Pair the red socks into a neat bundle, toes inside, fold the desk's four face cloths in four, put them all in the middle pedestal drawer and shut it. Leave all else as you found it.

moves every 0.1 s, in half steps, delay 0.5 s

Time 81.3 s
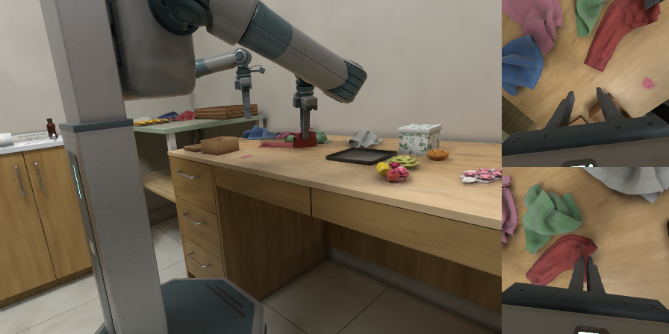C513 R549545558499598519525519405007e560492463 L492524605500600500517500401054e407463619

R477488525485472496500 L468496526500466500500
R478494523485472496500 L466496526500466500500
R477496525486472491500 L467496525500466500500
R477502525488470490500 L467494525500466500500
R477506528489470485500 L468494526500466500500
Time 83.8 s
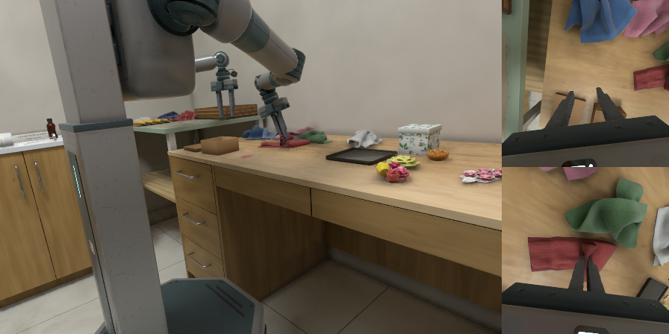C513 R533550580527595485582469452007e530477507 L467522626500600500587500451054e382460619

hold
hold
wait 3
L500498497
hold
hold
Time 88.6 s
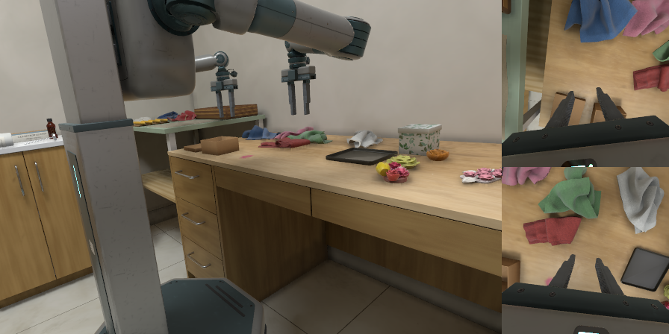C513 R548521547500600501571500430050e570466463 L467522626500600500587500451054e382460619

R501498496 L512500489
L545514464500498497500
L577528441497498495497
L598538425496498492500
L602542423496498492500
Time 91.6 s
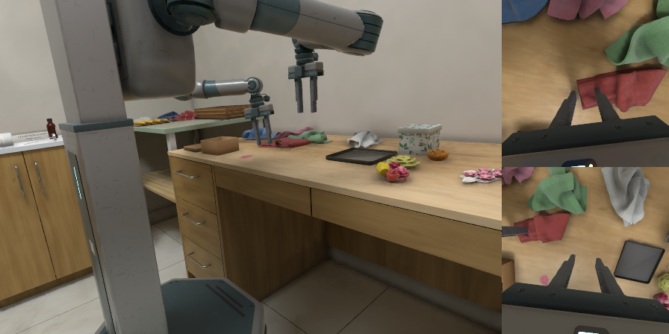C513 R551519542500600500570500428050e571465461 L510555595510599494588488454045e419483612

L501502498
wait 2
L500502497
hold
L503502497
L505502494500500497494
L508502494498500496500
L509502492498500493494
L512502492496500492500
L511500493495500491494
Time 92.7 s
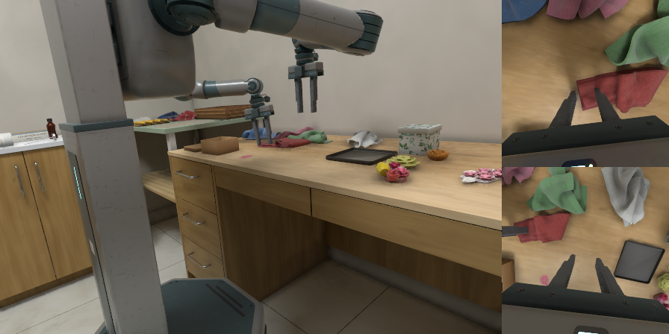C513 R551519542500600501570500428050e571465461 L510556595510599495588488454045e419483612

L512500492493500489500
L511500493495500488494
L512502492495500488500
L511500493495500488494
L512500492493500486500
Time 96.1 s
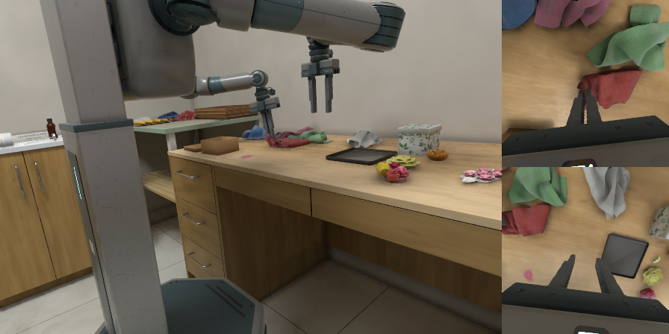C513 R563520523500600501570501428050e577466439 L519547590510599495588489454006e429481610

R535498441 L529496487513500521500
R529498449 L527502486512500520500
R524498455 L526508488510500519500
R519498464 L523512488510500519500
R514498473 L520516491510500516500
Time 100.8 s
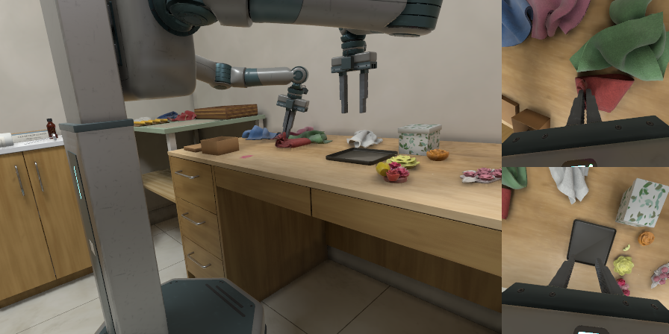C513 R580520495500600501570501428050e579463411 L533547584474596514585530455006e467475591

L500498500
L498498499
hold
hold
hold
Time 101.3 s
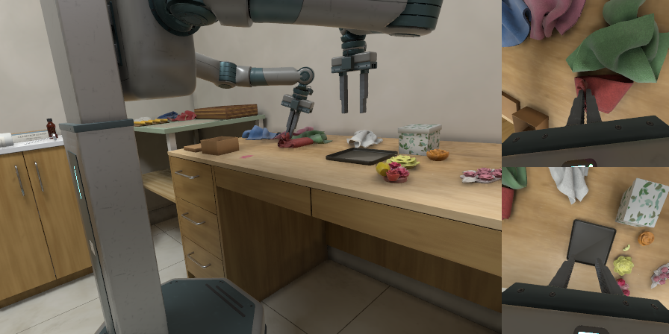C513 R580520495500600501570501428050e579463411 L536548582470594516583534457006e473474586

L500498500497500495510
L503498500493500486516
L505498497490500481500e470500527
L505498497489500478512
L509498495488500477500
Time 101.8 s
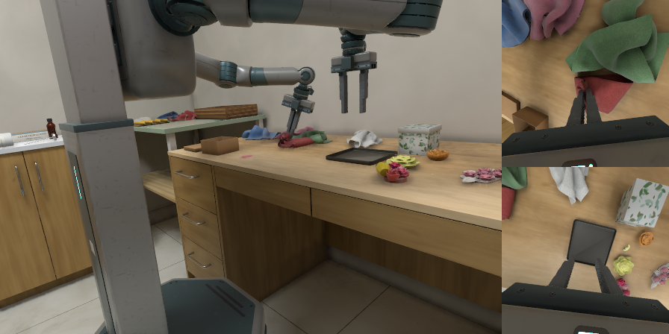C513 R580520495500600501570501428050e579463411 L537548582470594516583534457006e473474585

L511498493488500477512
L512498492488500477500
L512498492490500481500
L518498491491500482500
L522498489493500486500
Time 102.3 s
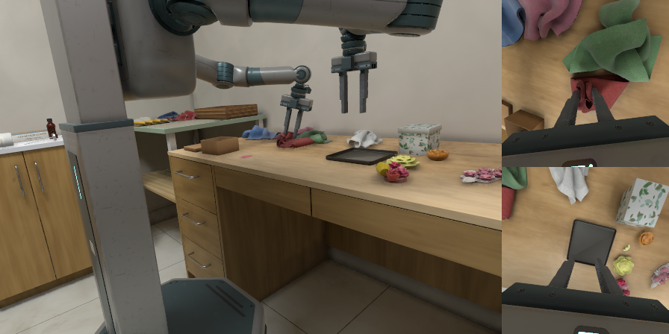C513 R580520495500600501570501428050e579463410 L538547582480597511586523455034e467475591

L524500486493500489500
L525500485495500491500
L523502485
L520500488498500496500
L515488491
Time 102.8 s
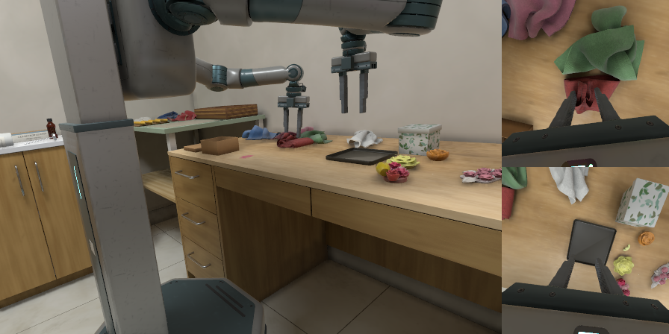C513 R580520495500600501570501428050e579463410 L541547580494600503589507454046e461477595

L509472495500500497500
L505456497
L503448497
L497448500
L489452504500502500500
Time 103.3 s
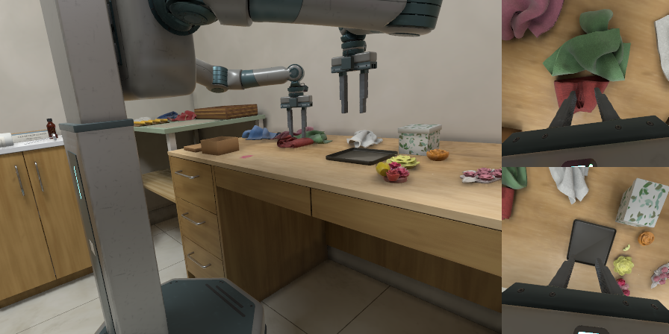C513 R580520495500600501570501428050e579463410 L547548577499600500589501454046e463478593

L480458509500504500500
L470462514500508500503
L458462520500512500500e470478530
L448462525500514500500
L438464532499516502500
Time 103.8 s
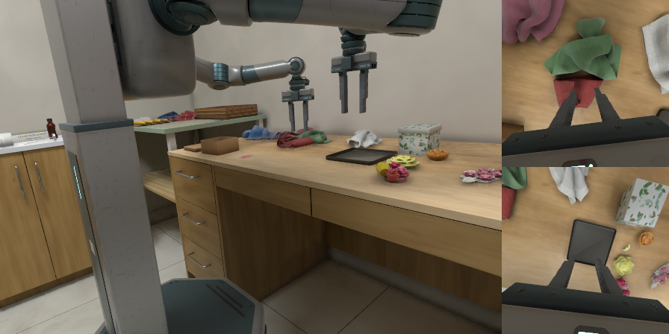C513 R580520495500600501570501428050e579463410 L548539577500600500589500454046e464474594

L427468536499518502500
L417468541499522502500
L409470544500524500500
L401472551500526500500
L392474553499528502500
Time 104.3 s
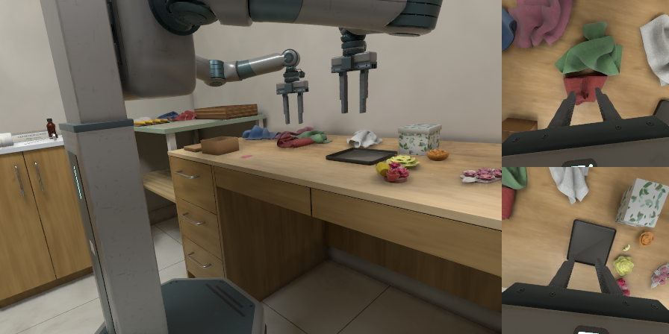C513 R580520495500600501570501428050e579463410 L541531580500600500585500448049e456470601

L382478558499532502500e391484545
L383480557499532502500e389480541
L415486541
L454492522500512500500
L485496506
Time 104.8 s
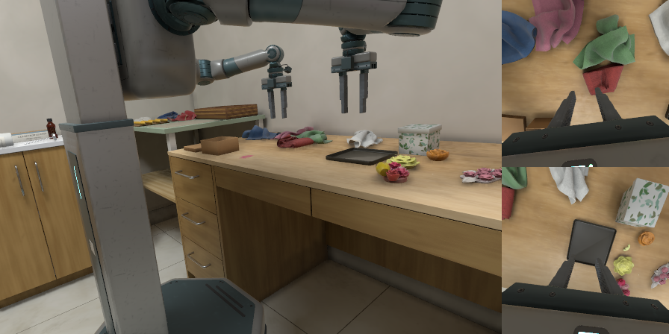C513 R580520495500600501570501428050e579463410 L523525590500600500575500434049e438467611

hold
L498498499
hold
R501498506500492497500
R507498514500476497500
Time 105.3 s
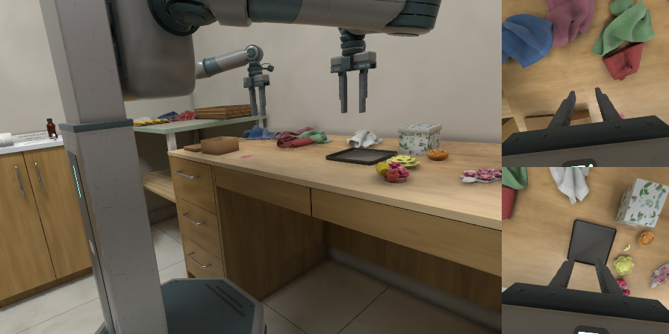C513 R579520495500600501570500428050e579463411 L505522599501600500563500422049e422465617

R512500523499462494500
R515500526499456494500
R516500528499454494500
R516502528499454494500
R514502527501456493500
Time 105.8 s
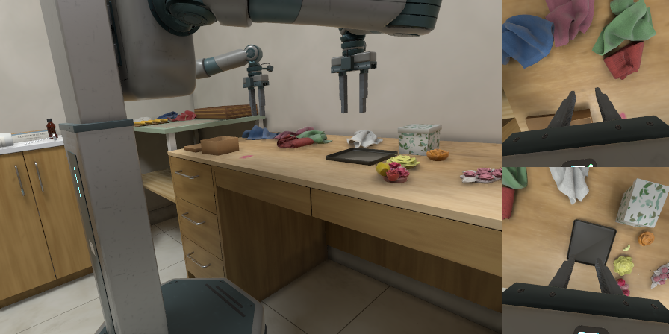C513 R580520496501600501571500430050e579463412 L505522599500600500563500422049e422464617

R515504526501458493500
R515504526501458493500
R515504525499460494500
R514506524499460494500
R514506524499462494500e501494521
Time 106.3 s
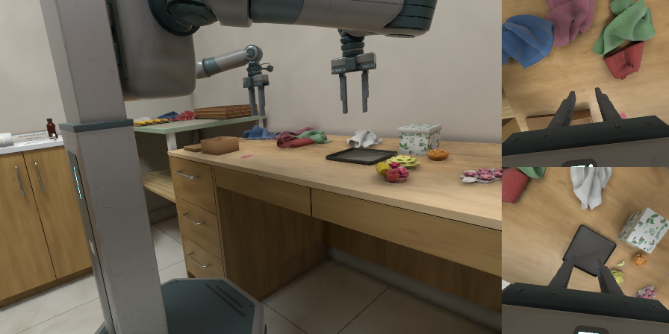C513 R583520502504600500590497456050e580463417 L505522599500600500563500422049e422464617

R514508524501462493500
R514508524501464493500
R513510521499466494500
R513510521501466496500
R515510523501468496497
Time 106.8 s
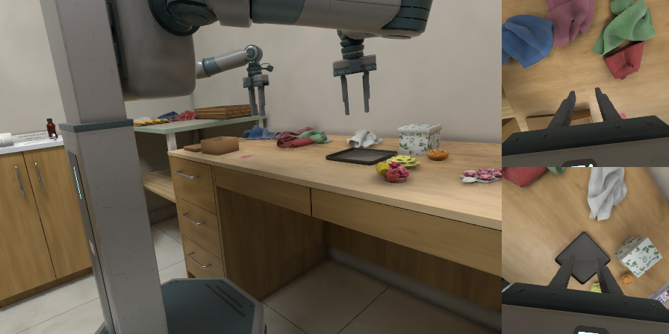C513 R587522507508600502599493485050e580463421 L505522599500600500563500422049e422464617

R513512521501468496500
R512512520501470496500
R512514520501472496500
R512514520501474496500
R512514520501474496500
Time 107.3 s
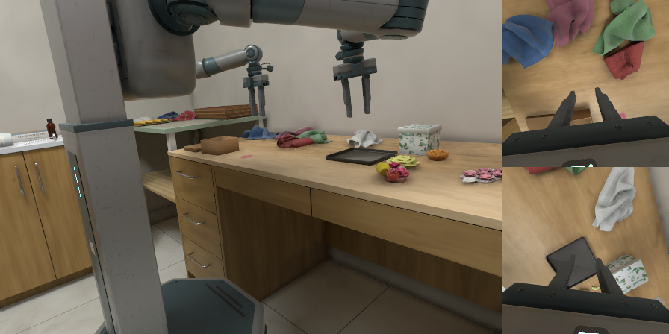C513 R590524512510599504599489511050e580462424 L505522599500600500563500422049e422464617

R512514520500476497500
R510514519500476497500
R512516517500478497500
R512518517501480496500
R512518517501480496500
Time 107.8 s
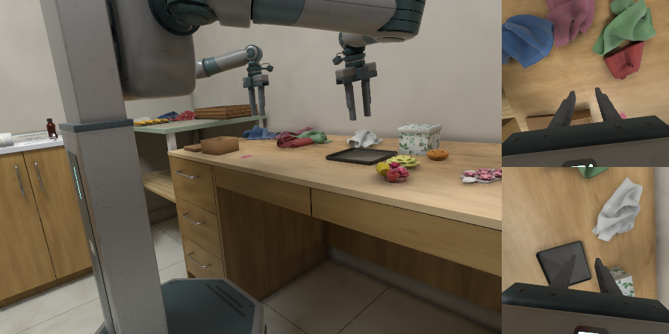C513 R593527517512599507594486531047e579463427 L505522599500600500563500422049e422464617

R512518517500482497500
R512518517500484497500
R512518517500486497500
R510520516500486497500
R510520516500488497500
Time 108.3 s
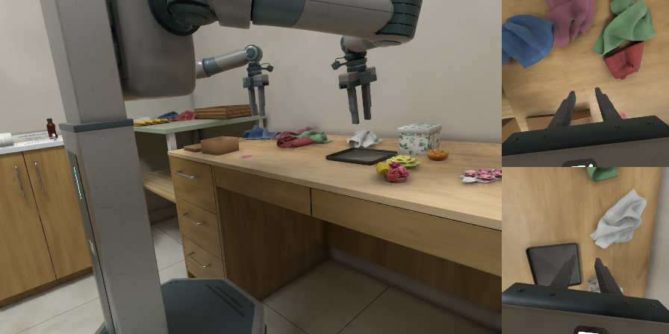C513 R596531521513599509587485546047e579465430 L505522599500600500563500422049e422464617

R510520516501488498500
R511520515501490498500
R511520515501492498500
R510520513501494498500
R510522513
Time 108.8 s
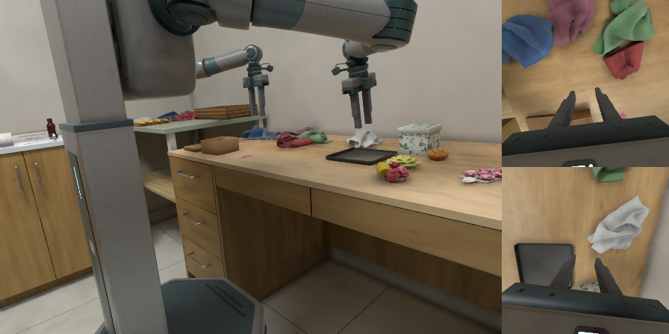C513 R599536525513599510581483556047e578467434 L505522599500600500563500422049e422464617

R510522513
R510524513500498500500
R508528512
R508532512
R508538512e491514524
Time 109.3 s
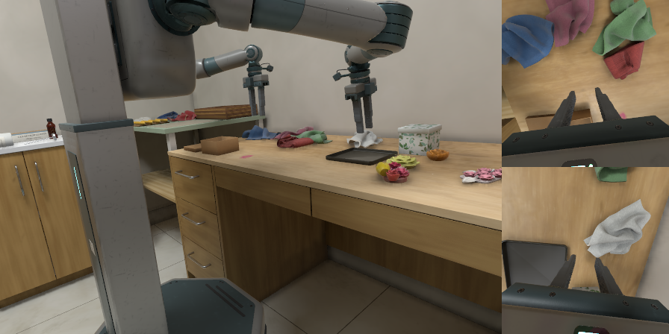C513 R601540528513598511577483561047e577469437 L505522599500600500563500422049e422464617

R508542509
R508546509
R506538508
R502524504
hold
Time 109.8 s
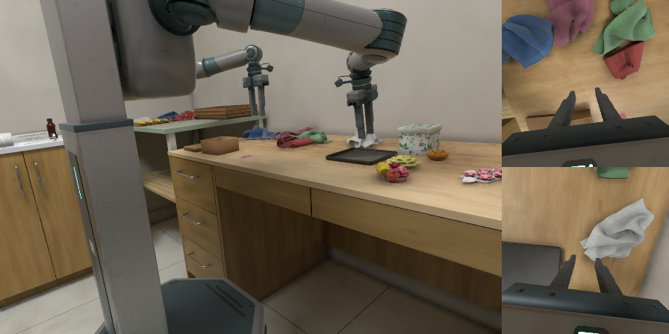C513 R603547531513599511576483562047e576472441 L505522599500600500563500422049e422464617

hold
hold
hold
hold
R500498497
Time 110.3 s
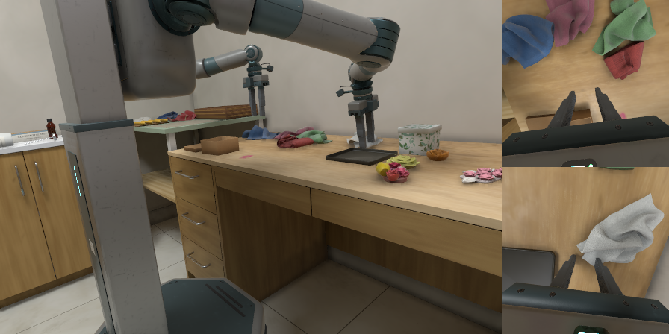C513 R605555533513599511576483562047e574475444 L505522599500600500563500422049e422464617

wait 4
R500500497
R501502498
R501504498
hold
R498502499
hold
R500500500501500498500
